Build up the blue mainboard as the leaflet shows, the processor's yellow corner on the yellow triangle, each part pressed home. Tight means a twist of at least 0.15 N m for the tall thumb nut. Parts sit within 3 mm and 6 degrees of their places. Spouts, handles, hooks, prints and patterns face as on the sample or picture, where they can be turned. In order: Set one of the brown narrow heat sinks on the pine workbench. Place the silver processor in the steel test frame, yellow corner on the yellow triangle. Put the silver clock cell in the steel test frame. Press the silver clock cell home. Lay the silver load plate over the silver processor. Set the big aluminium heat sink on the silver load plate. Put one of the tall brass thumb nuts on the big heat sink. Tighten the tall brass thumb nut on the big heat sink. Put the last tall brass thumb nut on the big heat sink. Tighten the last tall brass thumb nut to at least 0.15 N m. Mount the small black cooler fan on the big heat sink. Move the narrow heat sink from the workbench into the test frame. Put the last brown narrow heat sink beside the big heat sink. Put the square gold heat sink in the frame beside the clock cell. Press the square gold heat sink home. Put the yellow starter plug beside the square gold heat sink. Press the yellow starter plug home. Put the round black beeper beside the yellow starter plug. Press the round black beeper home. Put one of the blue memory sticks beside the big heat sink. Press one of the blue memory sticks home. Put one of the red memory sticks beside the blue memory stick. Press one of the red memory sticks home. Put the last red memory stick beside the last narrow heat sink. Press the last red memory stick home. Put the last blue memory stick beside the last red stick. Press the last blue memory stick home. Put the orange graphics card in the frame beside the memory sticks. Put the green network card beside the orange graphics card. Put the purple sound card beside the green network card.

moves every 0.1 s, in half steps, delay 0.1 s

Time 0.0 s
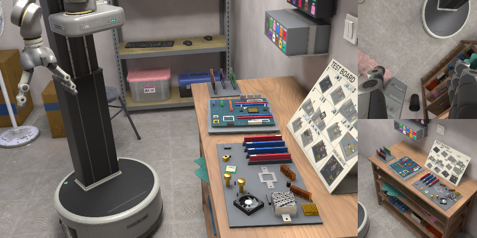C528 R376629554500600500577500564153t500408676i530590678m500590678r470590678e374480612

hold
Ri500503499r500503499
Ri500513494r500513494
Ri500520490r500520490
Ri500528483r500528483
Ri500522485r500522485
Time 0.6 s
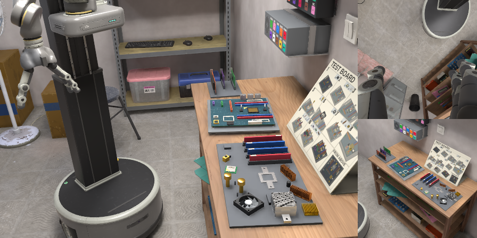C528 R377629554500600500577500564153t500408676i530605671m500590678r470605671e374480612

Ri500512491r500512491
Ri500506494r500506494
hold
Ri500503497r500503497
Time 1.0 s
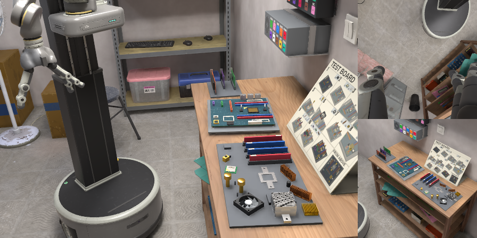C528 R377629554500600500577500564153t500407676i530621660m500590678r470621660e374480612

Ri500503497r500503497 B502500497
Ri500503497r500503497 B509500488
Ri500503497r500503497 B518500476
Ri500503497r500503497 B526499464
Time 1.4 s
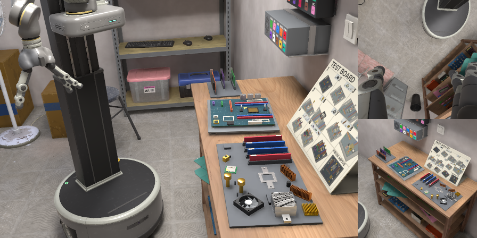C528 R374628552500600500579500561153t500407676i530619662m500590678r470619662e374480610

R499502497i500503497r500503497 B533499454
Ri500503497r500503497 B540498446
Ri500503497r500503497 B546497438
Ri500504497r500504497 B550497431
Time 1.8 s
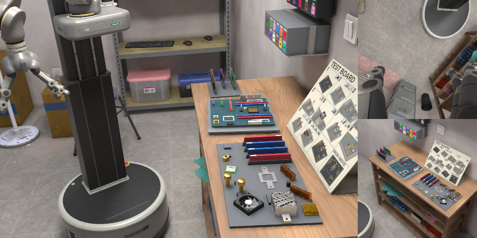C528 R364629542500600500587500549153t500407676i530617664m500590678r470617664e373480601

R499500497 B553496429
B555496426
Ri500505496r500505496 B555496427
Ri500505496r500505496 B554496427
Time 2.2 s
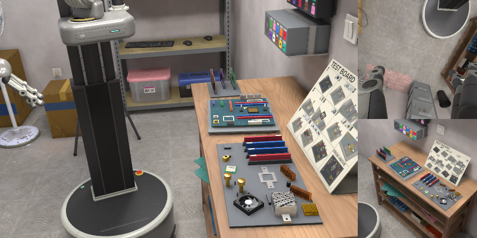C528 R346629529500600500596500528153t500407676i530620661m500590678r470620661e367480585

Ri500504496r500504496 B552496430
B548497436
Ri500503497r500503497 B543497443
Ri500503497r500503497 B536498450
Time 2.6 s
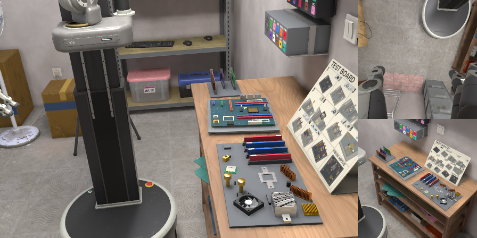C528 R326629521500600500600500507153t500407676i530621660m500590678r470621660e359480571

B529498461
B522499471
R502500501 B514499483
R504500498i500503497r500503497
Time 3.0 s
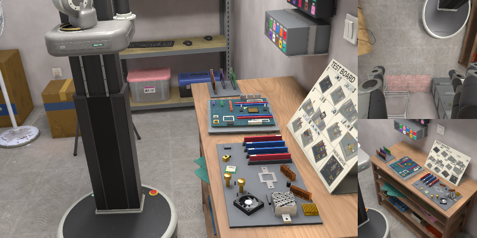C528 R315629518500600500600500496153t500407676i530621661m500590678r470621661e353480564

B502499502
B503499509
R500500500i500503497r500503497 B505499518
B507499527
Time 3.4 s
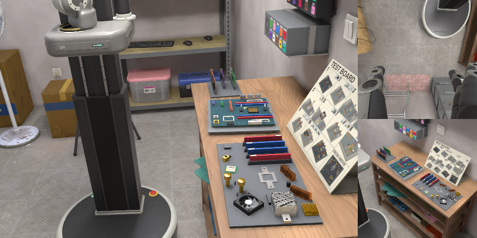C528 R317629515500600500600500498153t500407676i530619662m500590678r470619662e353480561

R503500499i500503497r500503497 B510499536
Ri500506494r500506494 B512500544
B514500552
R502500497 B515500557
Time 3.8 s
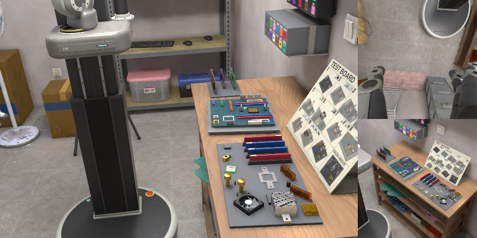C528 R329629501500600500600500509153t500407676i530618663m500590678r470618663e358480552

B517500564
B519501570
Ri500506495r500506495 B520501576
B521501580
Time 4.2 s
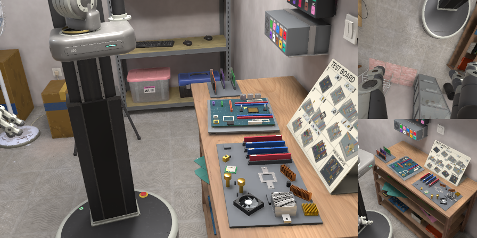C528 R351629481500600500596500528153t500407676i530619662m500590678r470619662e370480537

Ri500503497r500503497 B522501582
Ri500502498r500502498 B522502585
B523502588
Ri500502498r500502498 B523502587
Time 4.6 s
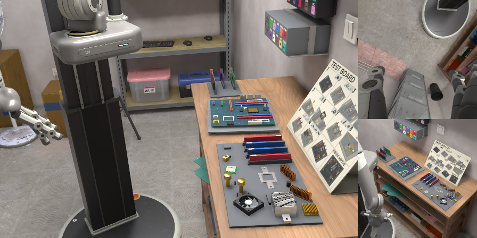C528 R384629463500600500587500550153t500407676i530623658m500590678r470623658e389480522

B523502586
B523502585
B523502582
B521502579
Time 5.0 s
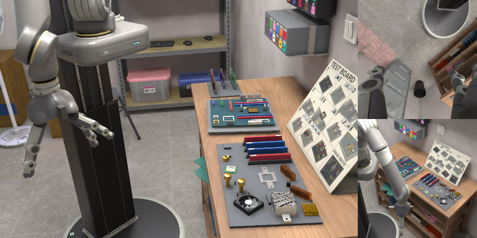C528 R423629452500600500572500570153t500407676i530625657m500590678r470625657e412480511

B520502575
B519502570
B518502565
B516502558
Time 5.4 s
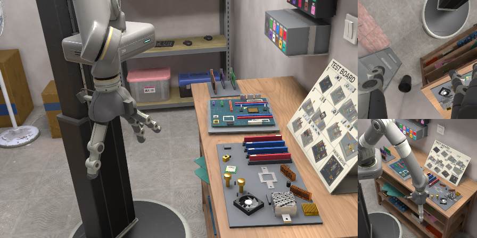C528 R462629452500600500552500585153t500407676i530625657m500590678r470625657e440480506

B514501551
B513501543
B511501537
R498500499 B508501529
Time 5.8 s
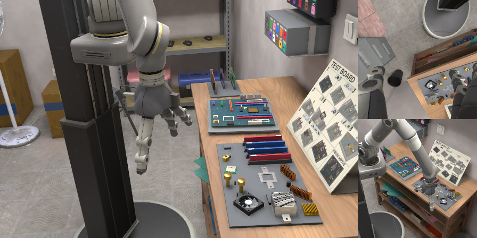C528 R482629456500600500541500591153t500407676i530625657m500590678r470625657e452480507

B506501521
B504501513
R498500499
hold
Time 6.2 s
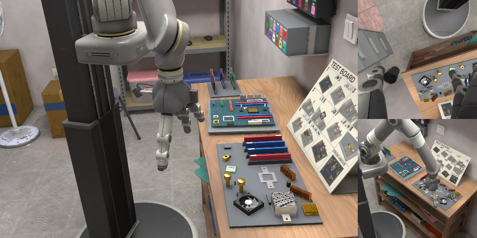C528 R490629458500600500535500594153t500407676i530625657m500590678r470625657e459480507

hold
hold
hold
B500500500
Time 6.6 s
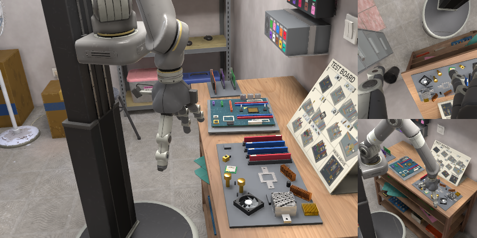C528 R490629458500600500536500593153t500407676i530625657m500590678r470625657e459480507

R500508500e500508500
R500524500e500524500
R500538500e500538500
R500548500e502544497
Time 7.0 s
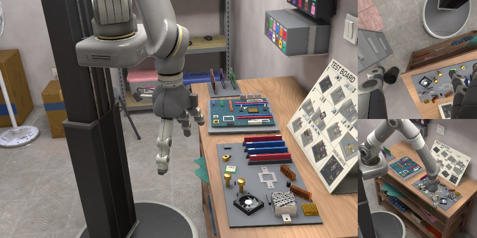C528 R490633458500600500536500593153t500407676i530625657m500590678r470625657e459482507

R500550500e503546495
R500544500e501542498
R500540500e500540500
R500532500e498536503
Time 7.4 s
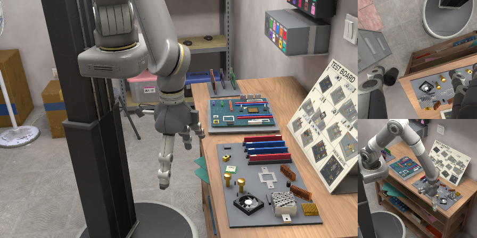C528 R490643458500600500536500593153t500407676i530625657m500590678r470625657e460492506

R500520500e495528509
hold
hold
hold
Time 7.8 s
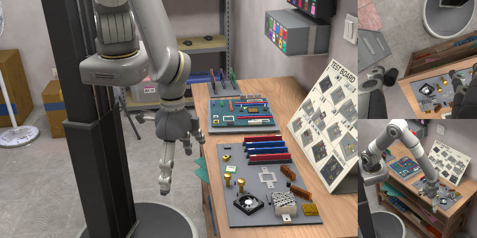C528 R490647458500600500536500593153t500407676i530625657m500590678r470625657e459498507

hold
hold
R513490510500498500500t500507500m500493500
R531478519499494497500t500512500m500488500
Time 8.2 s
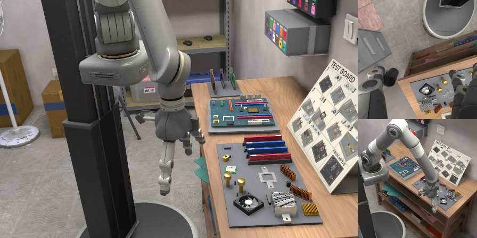C528 R490647458500600500535500594153t500408676i530625657m500590678r470625657e459498507

R550464530498490496500t500511500m500489500
R562452537499486495500t500509499m500490499
R570448542499486495500t500508499m500490499
R573448541499486495500t500507500m500489500
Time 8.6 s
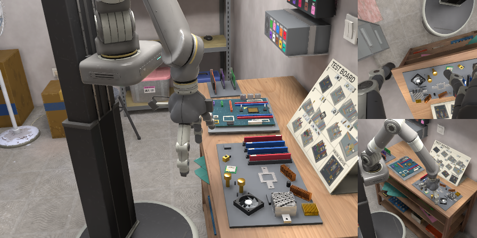C528 R502638465503600499527500596131t500421676i530625657m500575678r470625657e460493514

R573446541499484495500t500507500m500488500
R573446541500484493500t500507500m500488500
R573446541501484494500t500507500m500488500
R575446543501484494500t500508499m500488500
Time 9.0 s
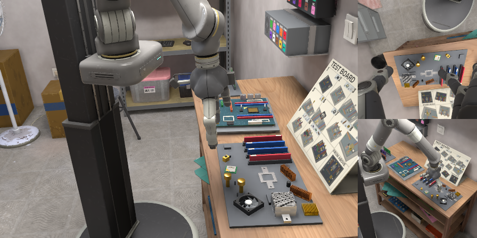C528 R519626475508600498516501599108t500429676i530625657m500561678r470625657e461488523

R574448544500486493500t500508499m500488500
R573446541500486493500t500509499m500488495
R570448539501486494500t500509500m500488490
R564452536501486494500t500510500m500487483
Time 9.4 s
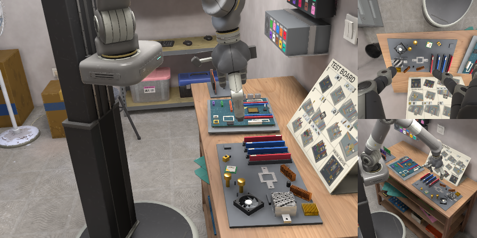C528 R535613484513599499504500600084t500438675i530625657m500545675r470625657e463485530

R548464529500490496500t500510500m500495492
R531478519499494497500t500510500m500496493
R515490509501496498500t500512493m500499497
Rt500512488m500498496
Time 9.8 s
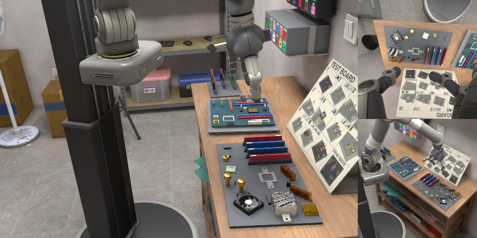C528 R545606490515599500497501600064t500449676i530625657m500536663r470625657e464484533

R501500498t500512484
Rt500510493i500499501m500495498r500499501
Rt500512501i500494505m500483494r500494505
R499502502500502500500t500499501i500501500m500497500r500501500
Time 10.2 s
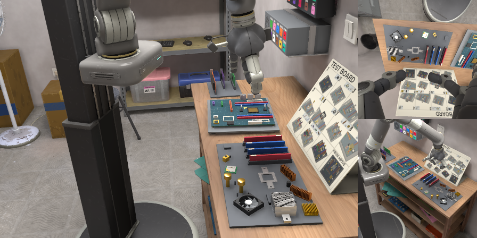C528 R545606490515599500497500600040t500465663i530623658m500529658r470623658e464485533

R495516504500514500500t500505495i500501499m500497502
R491534507501530503500t500504494m500502503
R488556509501550505500t500501499i500498502m500491497r500498502
R486574512504566505500t500494500i500501500m500499500r500501500
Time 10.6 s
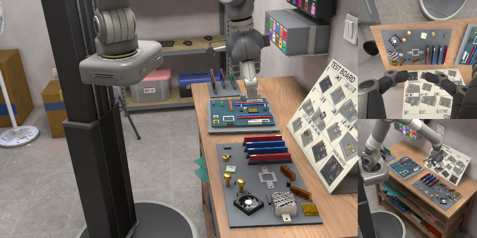C528 R544612491514599498514500599034t500470658i530624657m500526660r470625657e465485533

R484582516504572505500t500502499m500500501
R481582516504574505500m500504502r500501499
R481580516505574503500
R482582515505576503500
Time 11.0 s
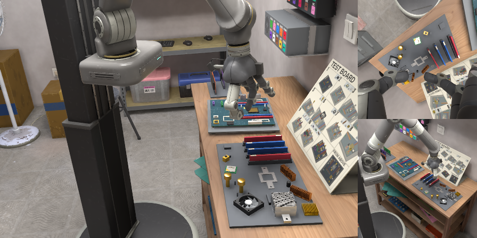C528 R539632495508600496570497571032t500470658i530623658m500525660r470623658e477490530

R482582515505576503500r500502498
R481582516506574501500
R480582514505574499500i500502498
R480584514505574499500r500503497
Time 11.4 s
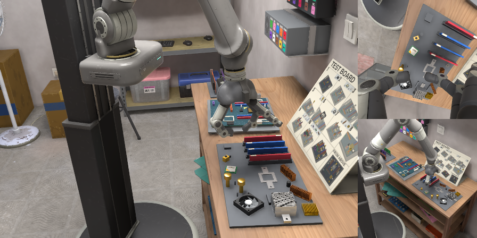C528 R536649497504600497596496527031t500471658i530623658m500526660r470623659e487495528

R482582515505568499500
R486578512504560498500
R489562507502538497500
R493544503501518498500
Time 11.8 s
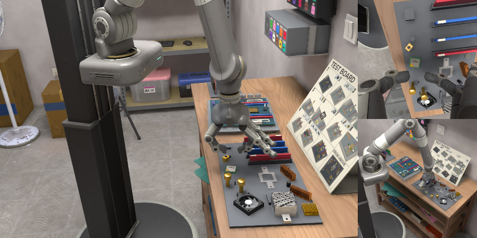C528 R532667500504600499597495478031t500471658i530623659m500526660r470622659e498505524

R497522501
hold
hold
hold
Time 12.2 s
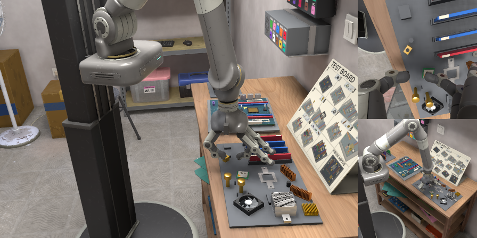C528 R532671500505600499596495474031t500471658i530623659m500526660r470622659e501509522

hold
R503498499500486500500t500497500m500503500
R505498496500472500500
R507496492500456500500
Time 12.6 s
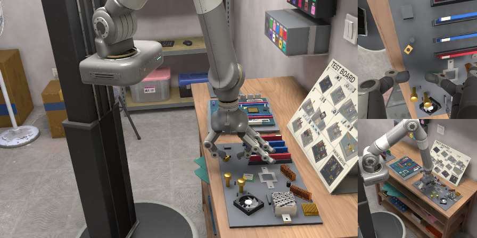C528 R532671500505600499598495481033t500470658i530623659m500527660r470622659e501509522

R508496491500442500500t500499500
R510494487500434500500
R510494487500432500500
R512494488500432500500
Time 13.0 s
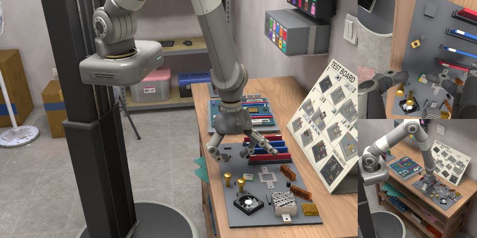C528 R534670498505600501596495526037t500469658i530623659m500529660r470622659e497510517

R512494488500432500500
R509496489500432500500
R509496489500432500500
R511496490500432500500e484510476
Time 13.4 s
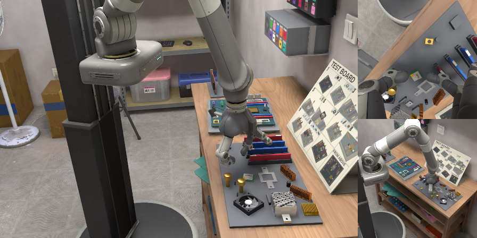C528 R536669495503600503569495572037t500469658i530623659m500529660r470622659e493511510

R512496488500432500500e486512477
R512498488500432500500e487514476
R512498488501432498500e487514476
R511500490500436500500e488516477
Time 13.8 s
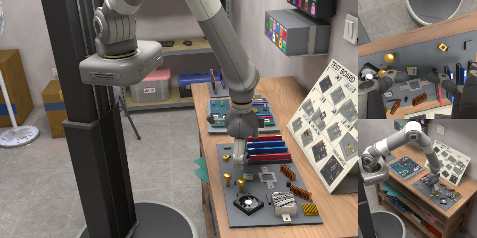C528 R539668493501600505522495597037t500469658i530623659m500529660r470622659e489514505

R509504489500442500500e493518480
R506514494500460500500e500518484
R504520498500480500500e506518490
R502514501500492500500
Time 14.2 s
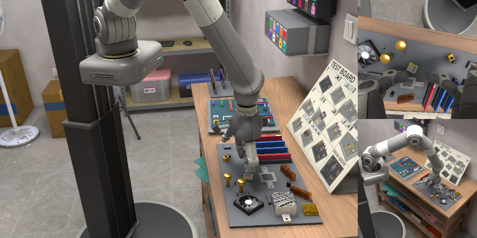C528 R540670491499600505483495598037t500469658i530623659m500529660r470622659e488519500

hold
hold
hold
R504498498502514501500t500496500m500504500
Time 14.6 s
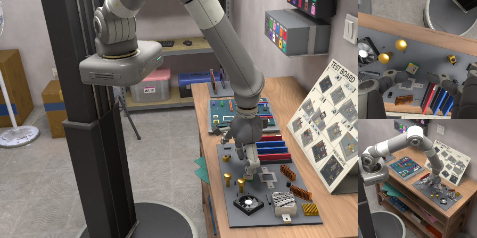C528 R541671491499600505483495598037t500469658i530623659m500529660r470622659e488519500

R509496493503528499500t500492505m500512510
R515492490503542499500t500488511m500513512
R520490486504556500500t500490511
R521488485507562500500
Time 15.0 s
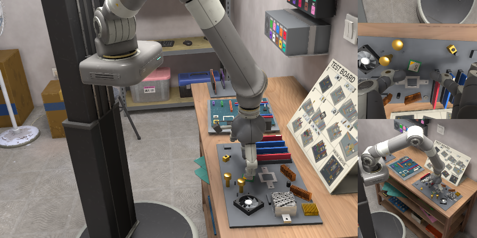C528 R544669489501600508514492599060t500458666i530623659m500542671r470622659e489519500

R521490485507566497500
R521490485507568497500t500498501
R523488486507566497500t500500499
R523490486505566496500t500501499
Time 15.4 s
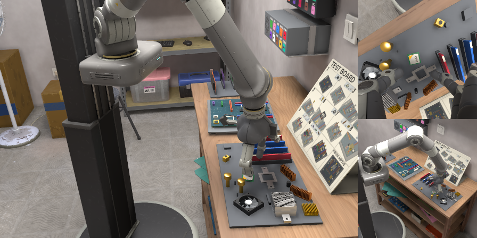C528 R548667486507599510556487582065t500455671i530623659m500542672r470622659e489519500

R521490485503566495500t500501499
R523490486503566495500
R522494487503564495500
R521496489501562494500
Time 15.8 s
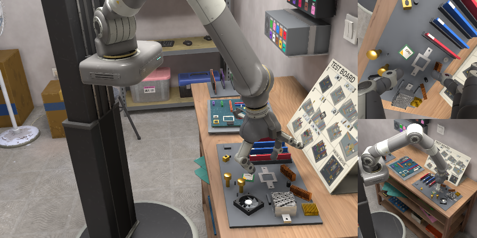C528 R554665483515599508589483542064t500456670i530623659m500542672r470622659e490517502

R518500490500556493500
R511510493500538496500
R505518496501518498500
R501514498
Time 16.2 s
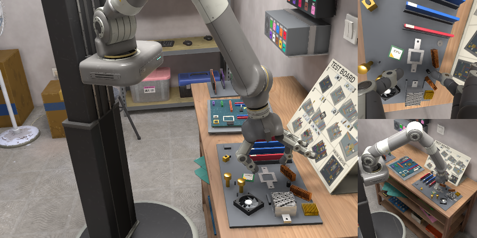C528 R557667481520598502598479507064t500456670i530623659m500542672r470622659e494517506

R500504500498500499500
hold
hold
R500510500
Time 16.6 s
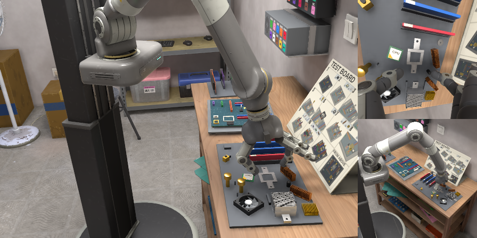C528 R557667481521598501598479507064t500456670i530623659m500542672r470622659e495518506

R502518501
R502526501
R502530501
R501526498
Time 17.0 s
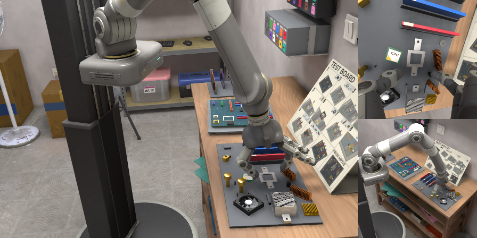C528 R557672481521598501598479507064t500456670i530623659m500542672r470622659e496520505

R500516500
R498506508
R492502516
R490500520
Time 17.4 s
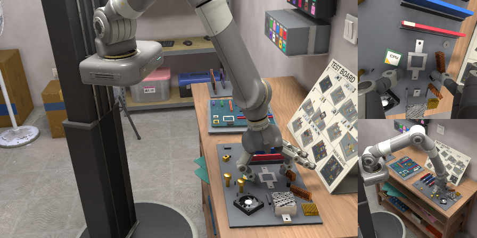C528 R557675482521598501598479507064t500456670i530623659m500542672r470622659e498522504

R489500522
R490498520
R489498522
R493500519
